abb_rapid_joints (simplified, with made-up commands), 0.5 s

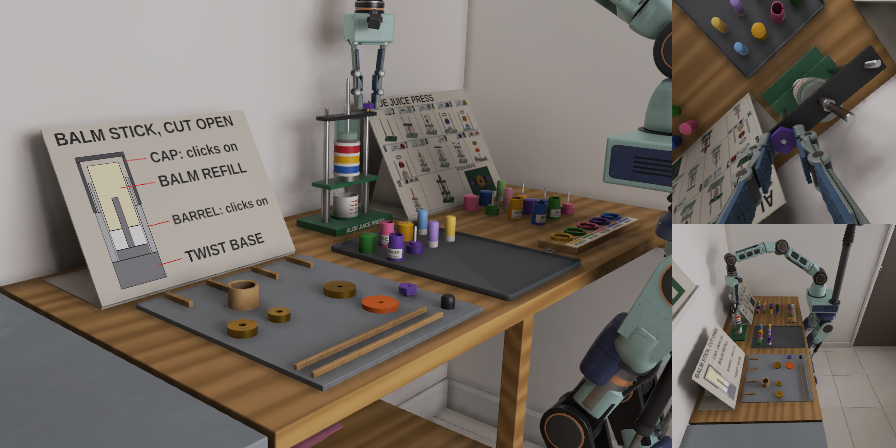R joints 0 51 27 56 -21 77 -131, 657 135 272, 0 0 -100, 45 89 0, 27. Torso joints 385. Base. Camera -426 1430 441, 65 -72 -26, -74 -67 1
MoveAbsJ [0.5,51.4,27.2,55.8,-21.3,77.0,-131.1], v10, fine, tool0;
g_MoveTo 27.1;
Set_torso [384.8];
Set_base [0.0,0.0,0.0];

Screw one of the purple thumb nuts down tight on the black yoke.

MoveAbsJ [-4.5,49.6,15.9,56.4,-12.3,75.2,-76.5], v100, fine, tool0;
g_MoveTo 22.3;
Set_base [0.1,0.1,0.0];
